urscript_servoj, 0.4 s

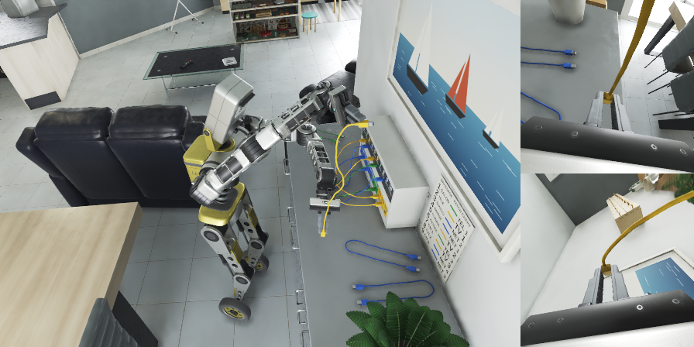R joints 135 -9 -111 26 41 -88 -12, 595 -181 1591, 61 -79 9, 26 9 -96, 15. L joints 89 3 -86 69 102 -48 163, 508 -188 1094, 12 -72 -68, -98 -20 4, 15. Torso joints 474. Base. Camera 636 -969 2114, -31 68 -67, 94 33 -10
servoj([2.3481, -0.1513, -1.9406, 0.4614, 0.7080, -1.5301, -0.2143]) # right
rq_move(221) # right
servoj([1.5527, 0.0457, -1.5091, 1.1986, 1.7864, -0.8377, 2.8502]) # left
rq_move(221) # left
set_torso([0.474])
set_base([0.000, 0.000, 0.0000])

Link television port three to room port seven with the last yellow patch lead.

servoj([2.3512, -0.1358, -1.9272, 0.5029, 0.7167, -1.5545, -0.1921]) # right
rq_move(255) # right
servoj([1.5627, 0.0551, -1.5098, 1.2073, 1.7880, -0.8611, 2.8321]) # left
rq_move(255) # left
set_base([0.000, 0.000, 0.0003])
